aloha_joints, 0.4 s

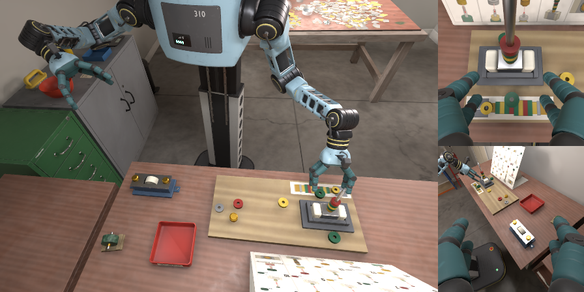R joints -15 61 29 126 -65 77 -129, 387 -236 384, 24 80 -55, 92 -37 -12, 112, tips 19 -66 131, 19 66 131, -19 66 131, -19 -66 131. L joints -25 11 48 114 -140 72 -115, 327 528 114, 53 12 -84, 22 -98 0, 86, tips 19 51 131, 19 -51 131, -19 -51 131, -19 51 131. Torso joints 818. Base. Camera 784 346 775, -59 -26 -76, -34 94 -6
[-0.433, 0.191, 0.836, 1.981, -2.447, 1.260, -2.011, 0.77, 0.019, 0.051, 0.131, 0.019, -0.051, 0.131, -0.019, -0.051, 0.131, -0.019, 0.051, 0.131, -0.261, 1.066, 0.515, 2.191, -1.127, 1.348, -2.248, 1.00, 0.019, -0.066, 0.131, 0.019, 0.066, 0.131, -0.019, 0.066, 0.131, -0.019, -0.066, 0.131, 0.818, 0.000, 0.000, 0.000]

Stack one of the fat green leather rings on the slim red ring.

[-0.447, 0.146, 0.808, 1.898, -2.454, 1.153, -2.079, 0.77, 0.019, 0.051, 0.131, 0.019, -0.051, 0.131, -0.019, -0.051, 0.130, -0.019, 0.051, 0.131, -0.261, 1.066, 0.517, 2.192, -1.127, 1.349, -2.247, 1.00, 0.019, -0.066, 0.131, 0.019, 0.066, 0.131, -0.019, 0.066, 0.131, -0.019, -0.066, 0.131, 0.817, 0.000, 0.000, 0.000]
